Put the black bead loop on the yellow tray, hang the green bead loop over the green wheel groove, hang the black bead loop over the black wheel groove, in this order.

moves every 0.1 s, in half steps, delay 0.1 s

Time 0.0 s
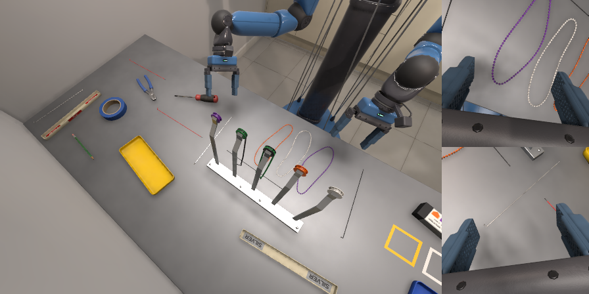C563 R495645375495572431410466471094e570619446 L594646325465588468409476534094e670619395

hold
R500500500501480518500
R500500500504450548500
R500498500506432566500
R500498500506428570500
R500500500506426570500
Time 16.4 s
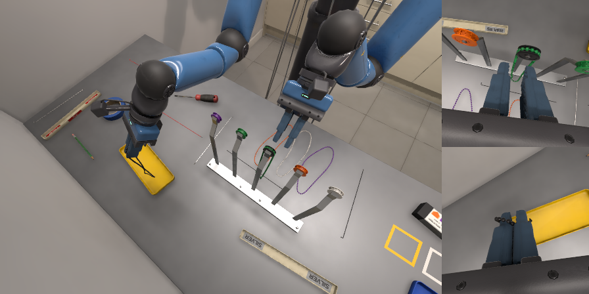C563 R434618306447579469450501587006e505602387 L531605304463576447418500557017e603614366

hold
hold
hold
hold
hold
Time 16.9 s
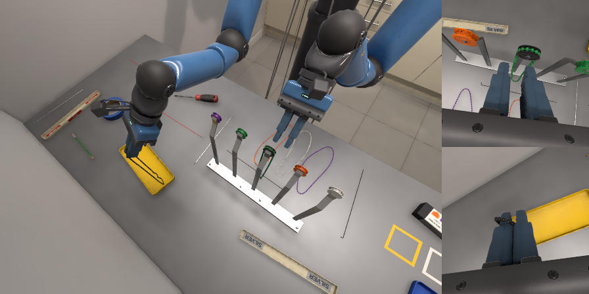C563 R434618306447579469450501587006e505602387 L531605304463576447418500557017e603614366

hold
R500514502
R502532504
R502550510
R498560514
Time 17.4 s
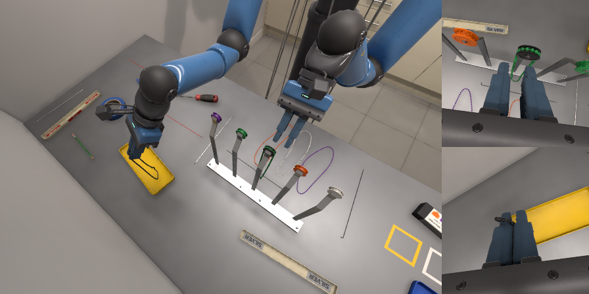C563 R434622307447579469450501587006e506603388 L531605304463576447418500557017e603614366

R483564525
R471564537502500498500
R464562543
R462560545
R460560545500500498500
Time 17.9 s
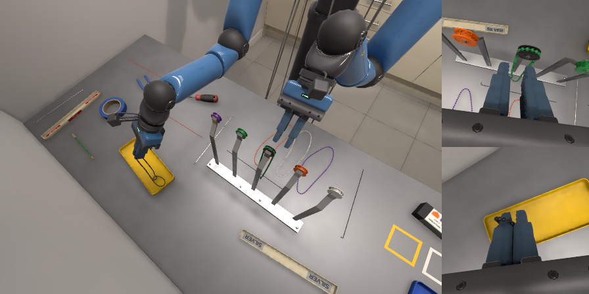C563 R428640316448580470450500587006e506607395 L531605304463576447418500557017e603614366

R460560545502500498500
R462560545
R462558545500500498500
R462558545500500498500
R462558545502500498500
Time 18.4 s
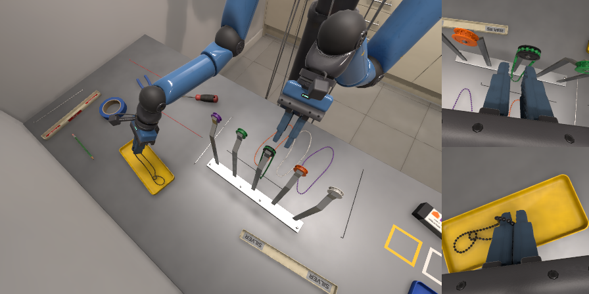C563 R417657328449581470450500587006e503609401 L531605304463576447418500557017e603614366

R465554541
R469548535
R477536527
R485522517502500500512
R494510510
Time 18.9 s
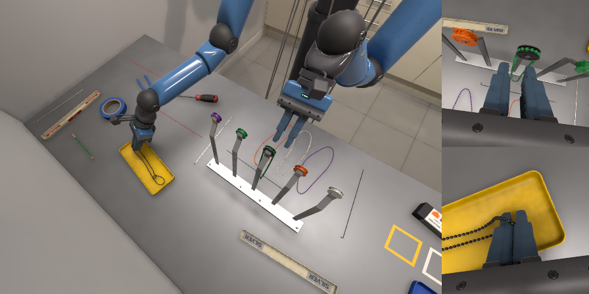C563 R408670337450582471450500587006e499608404 L531605304463576447418500557017e603614366

hold
hold
hold
R500500500
hold
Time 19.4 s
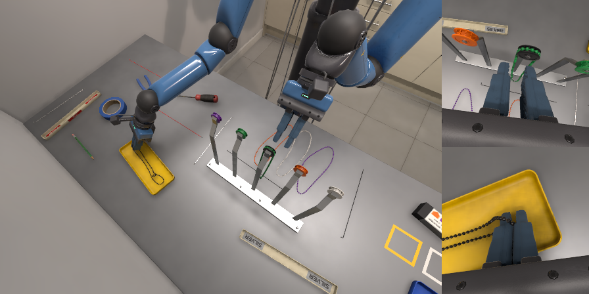C563 R408671338450582472450499587006e498608404 L531605304463576447418500557017e603614366

hold
hold
hold
hold
hold
